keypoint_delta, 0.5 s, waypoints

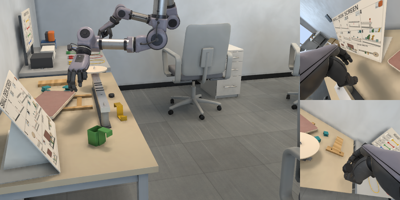R -286 345 2035, 0 100 0, -100 0 2, 24, tips 14 27 124, 22 68 125, 5 64 124, -12 43 56, -28 40 51. L -319 409 1318, 0 100 0, 22 0 97, 48, tips 15 -15 124, 23 -78 125, 5 -79 125, -11 -40 66, -27 -38 60. Base. Camera 1336, 0 34 94, 100 1 0

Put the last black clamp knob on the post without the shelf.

R500500500484500500514500500t502518495i499488497m500493497r500499501l500500500 L500500500499500495501500504t500500500i500500500m500500500r500500500l500500500 B374471330
